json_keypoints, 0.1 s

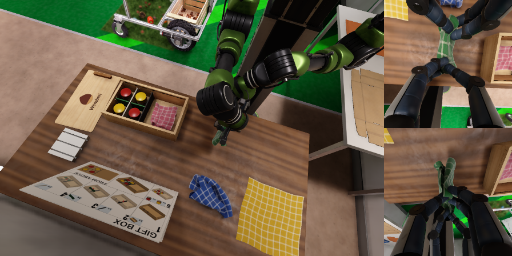R 463 -125 233, -23 0 -97, 0 -100 0, 0, tips 0 -6 146, 12 7 146, -12 5 147. L 390 -124 232, 28 -1 -96, 0 -100 1, 0, tips 0 1 144, 12 -7 150, -12 -18 145. Base. Camera 776 -191 813, -41 -8 -91, -34 94 7
{"right": {"points": [491.2, -124.8, 349.7, 463.3, -114.7, 233.0, 463.3, -134.7, 233.0], "thumb": [0.0, -6.3, 145.8], "index": [11.5, 7.5, 146.4], "middle": [-11.5, 5.4, 147.5]}, "left": {"points": [357.3, -122.8, 347.6, 390.4, -133.8, 232.3, 390.4, -113.8, 232.1], "thumb": [0.0, 1.5, 144.1], "index": [11.5, -7.2, 149.6], "middle": [-11.5, -17.8, 145.0]}, "base": [0.0, 0.0, 0.000]}

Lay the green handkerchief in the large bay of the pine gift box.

{"right": {"points": [491.6, -124.8, 355.0, 463.5, -114.8, 238.3, 463.5, -134.8, 238.3], "thumb": [0.0, 13.2, 135.2], "index": [11.5, -6.0, 140.1], "middle": [-11.5, -11.0, 139.8]}, "left": {"points": [357.2, -123.8, 353.0, 390.1, -134.8, 237.7, 390.1, -114.8, 237.5], "thumb": [0.0, -3.8, 141.8], "index": [11.5, 6.0, 143.5], "middle": [-11.5, -18.9, 144.8]}}
